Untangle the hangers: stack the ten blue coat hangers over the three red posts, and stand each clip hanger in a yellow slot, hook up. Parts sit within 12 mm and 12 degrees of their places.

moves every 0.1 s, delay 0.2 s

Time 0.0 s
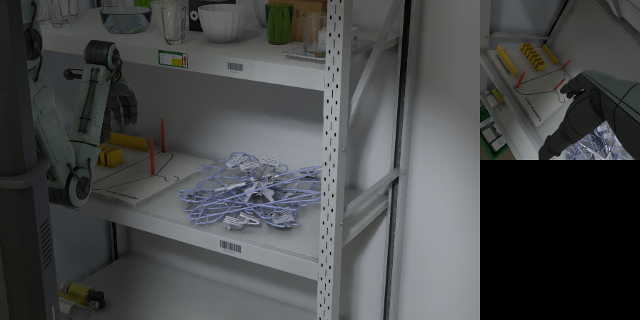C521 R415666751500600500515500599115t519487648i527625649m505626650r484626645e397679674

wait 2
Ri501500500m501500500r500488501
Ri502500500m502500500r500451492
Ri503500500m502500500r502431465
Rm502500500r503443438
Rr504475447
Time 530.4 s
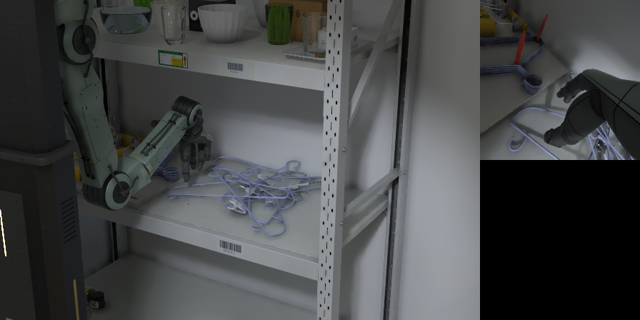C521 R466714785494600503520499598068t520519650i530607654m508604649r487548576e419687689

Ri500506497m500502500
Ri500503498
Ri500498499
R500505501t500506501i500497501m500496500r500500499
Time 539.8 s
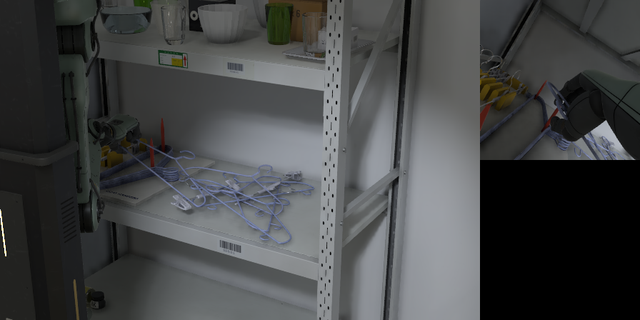C521 R416696797518580557537441572024t521539645i530583649m508582649r487552567e406689658

R510518500500500494500
R510524502498501492500
R509529505496503491500
R506528508495505490500
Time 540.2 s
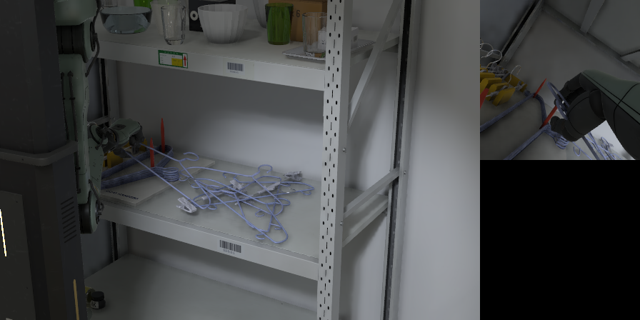C521 R420702797523579557532439572024t521539645i530583649m508581649r487552567e406689656

R503522509496504491500
R502514507497503494500
R501506504498502497500m500491497
hold
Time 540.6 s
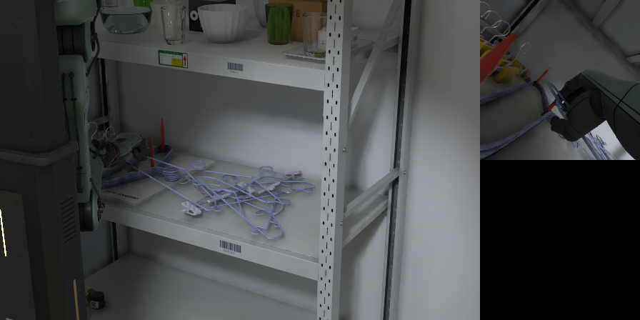C521 R423713800536578550529439574024t521539645i530583649m508581649r487552567e406689662

hold
hold
hold
R500500500500500500500t500504499i499494499m500496498
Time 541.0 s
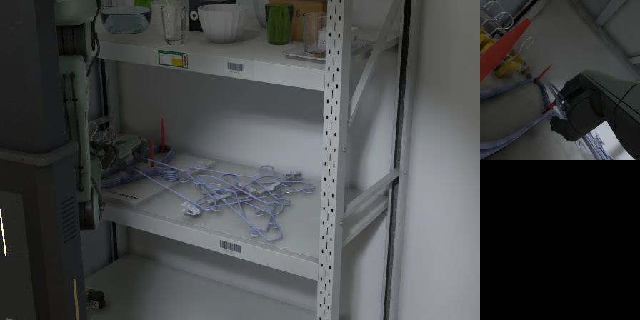C521 R423714801538578549529440574024t521539645i530583649m508581649r487552567e406689662

Rt500501500i500499500m500499500
Rt500499500i500501500m500501500
hold
R500500500t499500500m500500499
Rt499500500i500500499m500501500
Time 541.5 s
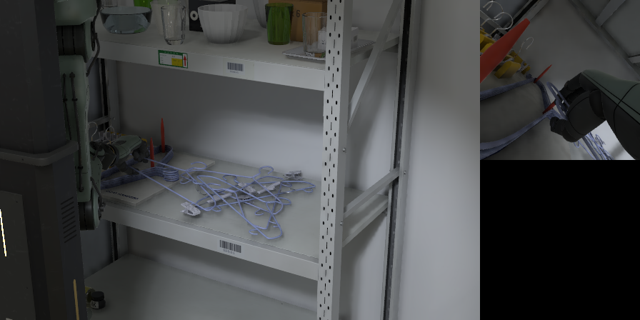C521 R423714801537579549529440574028t522537646i530585649m508583649r487552567e406689662

Rt500495500i500504500m500505500r500500501
Rt499486502i500510501m500510501r500498505
Rt498478503i500514501m500513501r500499506
Rt498475501i500512500m500512500r500499506
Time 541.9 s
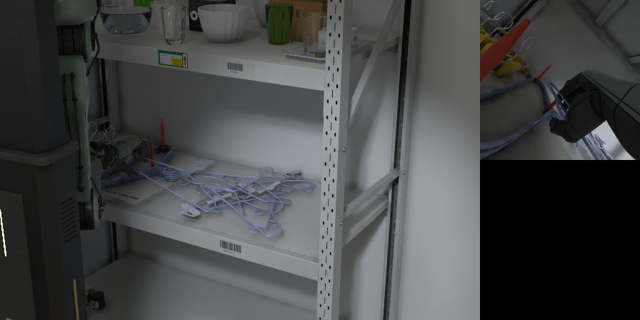C521 R423714801538579549529440574035t521533646i530588649m509587649r487552568e406689662

Rt498475500i500510500m500510500r500499506
Rt499486500i500509500m500510500r500498505
Rt500497500i500507500m500508500r500498504
Rt501503500i500503500
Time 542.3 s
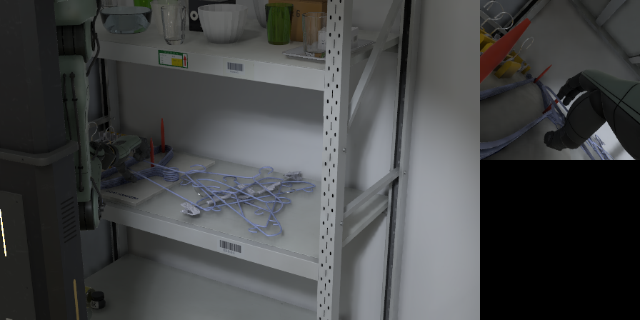C521 R423714801538578549529440574082t519502648i531604650m509602650r487550577e406689662

hold
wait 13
R499498499
R498496497
R495490493
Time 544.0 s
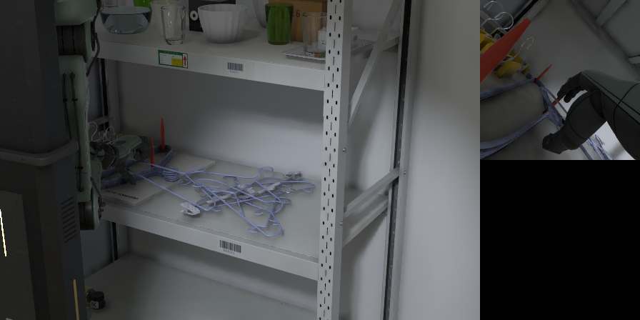C521 R423714801538578549529440574086t520503648i531609650m509608650r487548579e406689662

R492482489
R490475487
R490470488
R494474491
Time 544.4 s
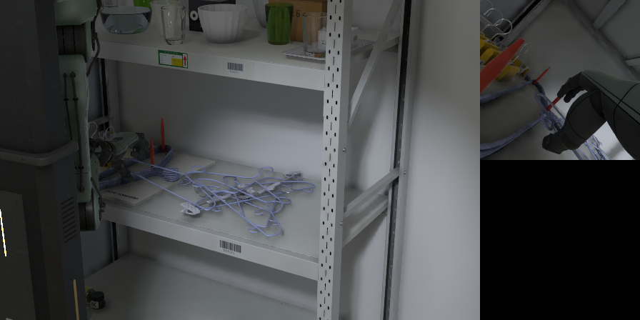C521 R420708797538578549529440574086t520503648i531609650m509608650r487548579e407689659

R497484496
R499492499
hold
hold
